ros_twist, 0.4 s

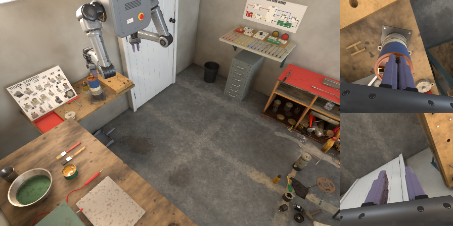R 250 -264 276, 0 0 -100, 34 94 0, 35. L 253 202 238, 0 0 -100, -82 57 0, 7. Base. Camera -1151 902 1266, 45 -54 -72, -76 -65 1

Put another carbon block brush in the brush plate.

right_twist: {linear: {x: 0.000, y: 0.000, z: 0.000}, angular: {x: 0.00, y: 0.00, z: 0.00}}
right_gripper: {position: 0.034}
left_twist: {linear: {x: 0.001, y: 0.000, z: -0.007}, angular: {x: 0.00, y: 0.00, z: 0.00}}
left_gripper: {position: 0.000}
cmd_vel: {linear: {x: 0.000, y: 0.000}, angular: {z: 0.000}}
